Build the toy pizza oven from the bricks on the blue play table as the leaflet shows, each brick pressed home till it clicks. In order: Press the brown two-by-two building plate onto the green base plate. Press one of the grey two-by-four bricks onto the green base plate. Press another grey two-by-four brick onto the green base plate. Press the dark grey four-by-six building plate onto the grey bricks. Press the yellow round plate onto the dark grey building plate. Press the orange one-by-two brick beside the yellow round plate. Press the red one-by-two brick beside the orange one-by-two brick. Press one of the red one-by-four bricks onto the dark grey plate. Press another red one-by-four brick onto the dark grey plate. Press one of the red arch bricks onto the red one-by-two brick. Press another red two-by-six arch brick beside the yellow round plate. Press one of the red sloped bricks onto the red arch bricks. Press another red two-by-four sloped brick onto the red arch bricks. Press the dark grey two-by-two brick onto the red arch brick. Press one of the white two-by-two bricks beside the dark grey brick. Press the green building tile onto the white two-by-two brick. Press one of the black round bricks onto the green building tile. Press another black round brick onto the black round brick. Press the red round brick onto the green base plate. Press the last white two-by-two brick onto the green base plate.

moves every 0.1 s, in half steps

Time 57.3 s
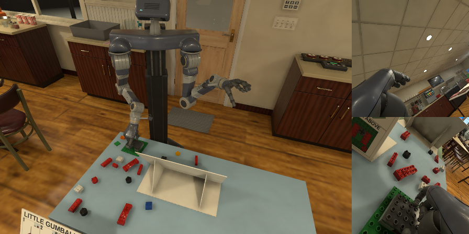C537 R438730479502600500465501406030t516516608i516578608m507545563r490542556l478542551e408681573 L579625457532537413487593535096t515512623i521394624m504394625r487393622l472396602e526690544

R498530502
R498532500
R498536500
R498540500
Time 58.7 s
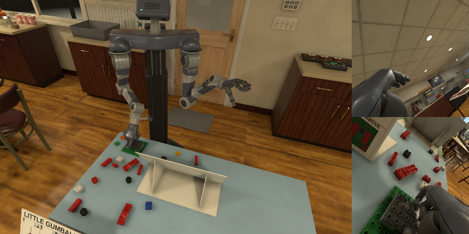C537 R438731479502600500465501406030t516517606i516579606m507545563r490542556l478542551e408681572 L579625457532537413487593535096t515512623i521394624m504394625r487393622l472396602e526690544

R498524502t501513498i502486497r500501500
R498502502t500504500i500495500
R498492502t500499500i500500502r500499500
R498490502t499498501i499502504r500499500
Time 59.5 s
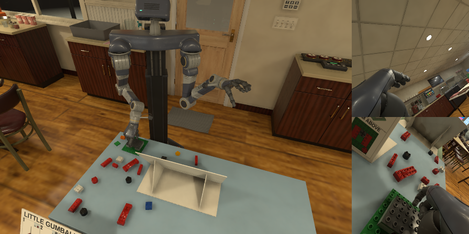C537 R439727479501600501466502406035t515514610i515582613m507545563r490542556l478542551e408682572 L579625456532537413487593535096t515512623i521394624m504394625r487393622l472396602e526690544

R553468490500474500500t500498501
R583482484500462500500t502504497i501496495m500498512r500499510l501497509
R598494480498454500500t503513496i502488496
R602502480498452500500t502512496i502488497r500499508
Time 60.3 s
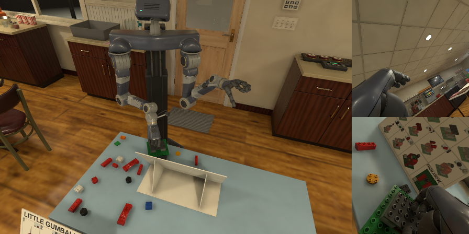C537 R478724471499600501529501404021t516520607i517568608m507543574r490540566l479539560e414690548 L579626456532538413487593535096t515512623i521394624m504394625r487393622l472396602e526690544

R602512480498452498500t500504498i500497498m500500497
R600514480500452498500t501505499i501496499r500501498l500500498
R592520481500456498500t500505499i501495499m500500497r500501498
R579526487500460498500t500505498i501494499l500500498
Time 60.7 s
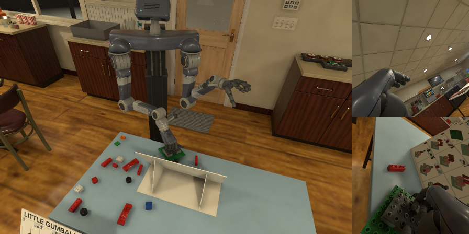C537 R500727465500600499561500420020t518521608i517568606m507543571r490541563l478539557e423690532 L579626456532537413487593535096t515512623i521394624m504394625r487393622l472396602e526690544

R550538494502470500500t499507497i501494499m500500498r500500498
R522546501504482502500
R503544508t499509496i501494500m500500498l501501499
R495542511
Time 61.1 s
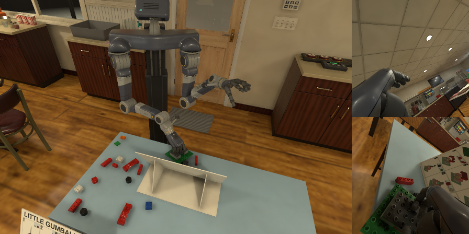C537 R508728463504600496572495431020t518521608i518567605m507543569r490541561l478540556e425689527 L578625457532537413487593535096t515512623i521394624m504394625r487393622l472396602e526690544

Rt499510496i501492500r500501499l501501499
hold
Rt499511495i501491499m500501499r500501498l500500499
R495532509
R497522506t499513495i501490499m500501499l500500499
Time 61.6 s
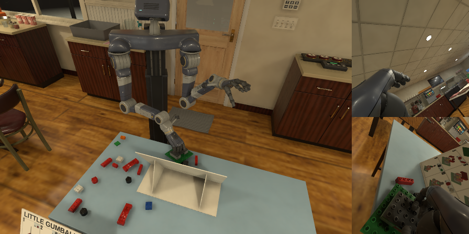C537 R508728463503600497572495431020t518521608i518567605m507544567r490542560l479541554e425689527 L578625456532537413487593535096t515512623i521394624m504394625r487393622l472396602e526690544

R498512504
R498504502t500514494i502489498m500500499r500500499l500500499
R498502502
R496500502t500515493i502488496m500500498r500500498l500500499
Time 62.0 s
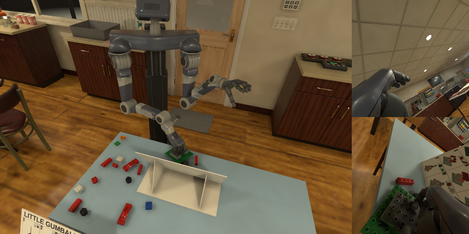C537 R509727463501600499572498431020t518521609i518567606m507544566r490542559l478541553e426689526 L579626456532538413487593535096t515512623i521394624m504394625r487393622l472396602e526690544

R496496502
R496492502t500516493i502486495r500501499l500501499
R496486502
R496484502t501519492i503483493m500500499r500501499
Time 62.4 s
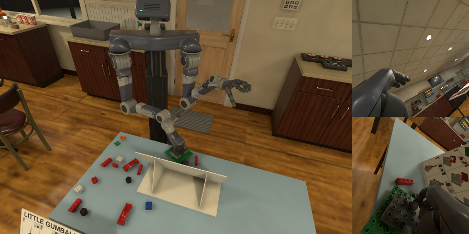C537 R509725463500600500572500431020t517521608i517568608m507545565r490543557l478542552e427689525 L579626456532538413487593535096t515512623i521394624m504394625r487393622l472396602e526690544

R498484500500500500500
R498486500i503482491m500500499l500500499
R498490500
hold
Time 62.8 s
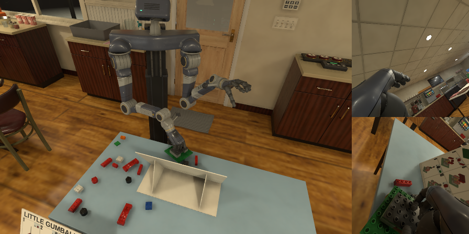C537 R508723463500600500572500431020t517521608i517568608m507545564r490543557l478542551e427689525 L579626456532537413487593535096t515512623i521394624m504394625r487393622l472396602e526690544

R498498502
Rt501518492i503483491m500501499r499500499
R498498502t501517493
R492488503500502500500
R483478506500506500500
R463482510500516498500
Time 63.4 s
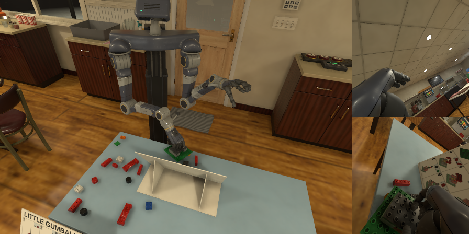C537 R507721464500600500571500429020t517521608i517568608m507546563r489543556l478542551e427689525 L579626456532538413487593535096t515512623i521394624m504394625r487393622l472396602e526690544

R443490515500524498500
R430496518502530500500
R426498519502534500500
R425498517500536498500
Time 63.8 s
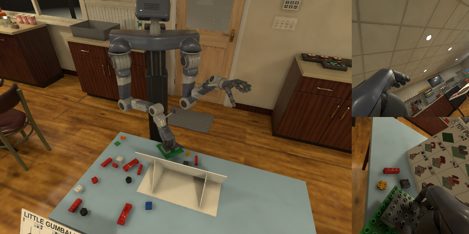C537 R493719467501600501553500415020t517521608i517568608m507546563r489543556l478542551e420690537 L579626456532537413487593535096t515512623i521394624m504394625r487393622l472396602e526690544

R424500519500536498500
R424500519502534500500
R426500519502534500500
R426498519500534498500
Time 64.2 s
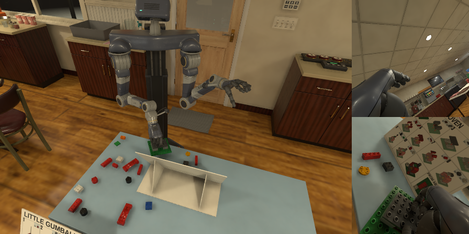C537 R478719470503600501532500405020t517521608i517568608m507546563r489543556l478542551e414689550 L579626456532537413487593535096t515512623i521394624m504394625r487393622l472396602e526690544

R426498521500534498500
R426500519500534500500
R426500519500534500500
R426498519500536498500
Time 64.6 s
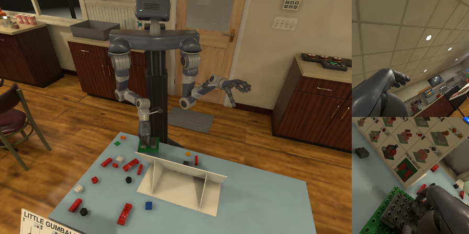C537 R460719475505600500503500400020t517521608i517568608m507546563r489543556l478542551e409686562 L579626456532537413487593535096t515512623i521394624m504394625r487393622l472396602e526690544

R426500519500536498500
R426502521500534498500
R428506519500532500500
R443522515500528500500t502517494i504483490
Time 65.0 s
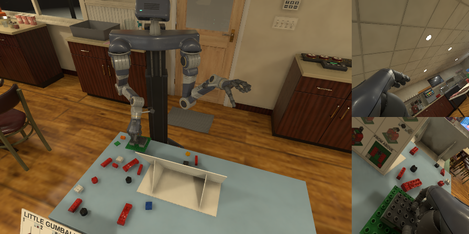C537 R446720478506600498479499402020t517521608i517568608m507546563r489543556l478542551e408681573 L579626456532537413487593535096t515512623i521394624m504394625r487393622l472396602e526690544

R463538510500522500500
R481538506500512500500
R494530503t500518492i501484493
R500520502
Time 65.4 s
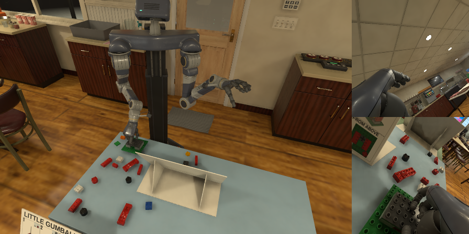C537 R439728480506600498466500406020t518521609i519567607m507546563r489543556l478542551e408679577 L579626456532537413487593535096t515512623i521394624m504394625r487393622l472396602e526690544

R500514502
R500510502
R498506502
Rt501516493i503484493
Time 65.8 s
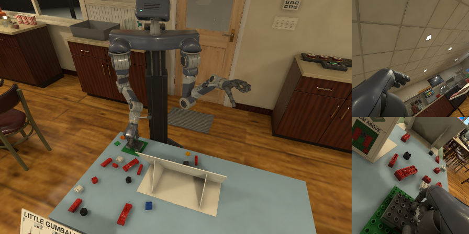C537 R439730480506600497466499406020t517522608i517568608m507546563r489543556l478542551e408679577 L579626456532537413487593535096t515512623i521394624m504394625r487393622l472396602e526690544

Ri503485493
R500502502
hold
Rt501512495i502489495
Rt500504499i500496499
Rt500499500i500501500
R498500502t500497500i500502500
R498498502t500496500i500503500
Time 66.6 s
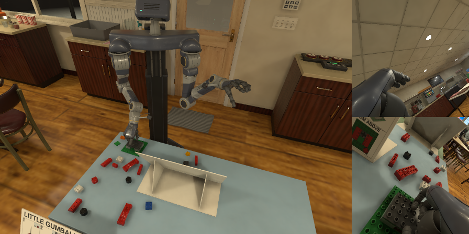C537 R439730480506600497466500406021t517521608i517568608m507546563r489543556l478542551e408679577 L579626456532537413487593535096t515512623i521394624m504394625r487393622l472396602e526690544

R500494502
R500490500
R500486500t499498500i499503500
R500484502
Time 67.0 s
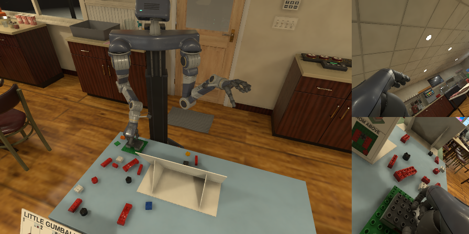C537 R439729480506600498467500406023t517520608i517569608m507546563r489543556l478542551e408679577 L579626456532537413487593535096t515512623i521394624m504394625r487393622l472396602e526690544

R500482502503500506500t499497500i499504501
R502482500505500511500
R502488500503500510500i499504501
Rt500496501
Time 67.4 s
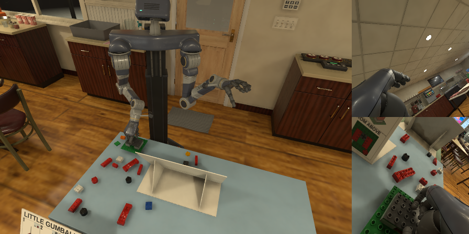C537 R439725480500600500467500406023t516520608i517570608m507546563r489543556l478542551e409680574 L579626456532538413487593535096t515512623i521394624m504394625r487393622l472396602e526690544

Rt500495501i499505501
hold
R498500500500500498500
R498508500497500492500t500494501
R496516502495500489500i499506502
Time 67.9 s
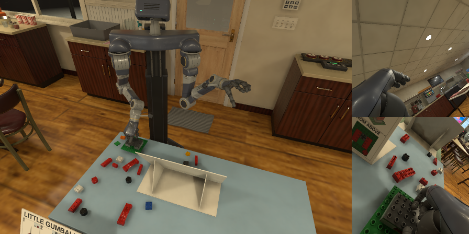C537 R439726480502600499467500406023t516520608i517570607m507546563r489543556l478542551e409680575 L579626456532538413487593535096t515512623i521394624m504394625r487393622l472396602e526690544

R496518504t500493501
R498516502t500497500i499505501m500500501r500500501l500500501
R500512502t500505499i500499499m500499505r500498504l501498503
R500510500t501507498i501497498m500498507r500499503l501498504
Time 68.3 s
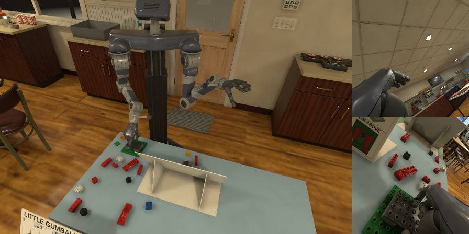C537 R438730480505600498467500406031t516514609i516576609m507545563r489543556l477541552e408679577 L579626456532537413487593535096t515512623i521394624m504394625r487393622l472396602e526690544

R500508502m500498507r500498506l501498505
R498508502t500498499i500503499m500500505
Ri499505500m500500504r500499505l501500504
Rt499496500i499506501r500500502l501500502
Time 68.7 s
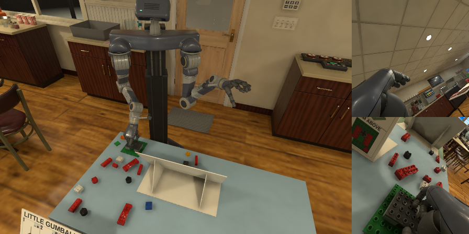C537 R439731480505600497467499406027t517518607i517575607m507544572r490540563l478539557e408679577 L579626456532537413487593535096t515512623i521394624m504394625r487393622l472396602e526690544

Rm499500502r500500502l501500502
Ri499504501r500500502l500500501
Rm500500501
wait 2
R498498502i499502502
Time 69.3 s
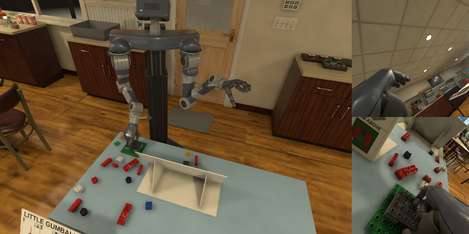C537 R438731480505600497467499406030t516516607i516578607m506544574r490540566l478539559e408679577 L579626456532537413487593535096t515512623i521394624m504394625r487393622l472396602e526690544

R498494502
R500488500
R500484500
R502480500503500506500i500498499
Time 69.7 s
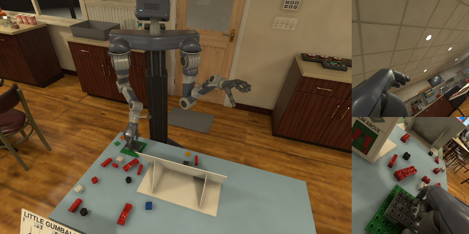C537 R438729480505600498467500406031t516516607i515580609m506544574r490540566l478539559e408679577 L579626456532538413487593535096t515512623i521394624m504394625r487393622l472396602e526690544

R502480502505500509500
R500486500503500508500
hold
Ri500499500
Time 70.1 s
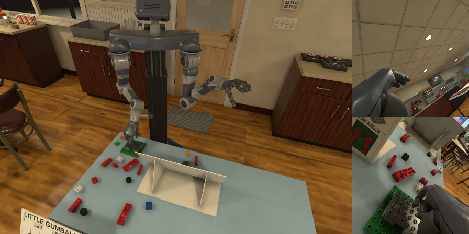C537 R438726480500600500467500406030t516516607i516578608m506544574r490540566l478539559e409680574 L579626456532537413487593535096t515512623i521394624m504394625r487393622l472396602e526690544

hold
R502496502t500503500i500497500
R512482499t501511499i501489500
R528468495500502500500t500506499i501494498m500500499r500500499
R559476491t500501500i500498500m499500500r501500500
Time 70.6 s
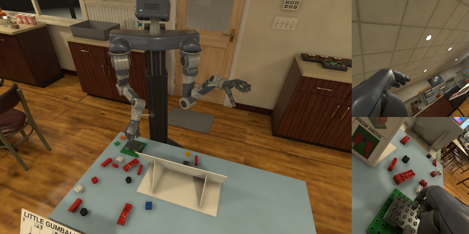C537 R442722479500600500466500406018t516523606i517570608m506544574r490540566l478539559e409682572 L579626456532537413487593535096t515512623i521394624m504394625r487393622l472396602e526690544

R589492486500504500500t500499500i500497500
R603504482500504500500m500500501
R605508482500504500500t501502500
R605508484500504500500t501504500r499500500
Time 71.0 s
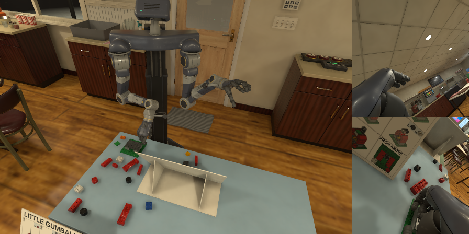C537 R463723475500600500463500407018t517523606i517567608m506543574r491540566l479539559e414689551 L579626456532538413487593535096t515512623i521394624m504394625r487393622l472396602e526690544

R607508483500504500500
R607508481502506500500t501509497i502491496m500500498r500500498l500500499
R605508482t500502500i500499500m500500499r500501500l501500500
R605508482500504498500t500504499i501495499m500500499r500500499l500500499
